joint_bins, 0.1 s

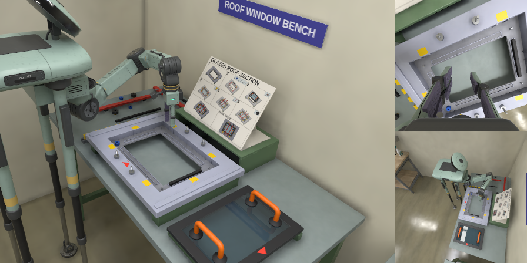R joints -18 108 64 117 -115 -103 -82, 503 -271 205, 5 -3 -100, -39 -92 1, 40. Torso joints 604. Base. Camera -259 -1284 953, 57 63 -53, 77 -63 8

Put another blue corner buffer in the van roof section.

115 130 124 127 126 127 149 84 128 128 128 128
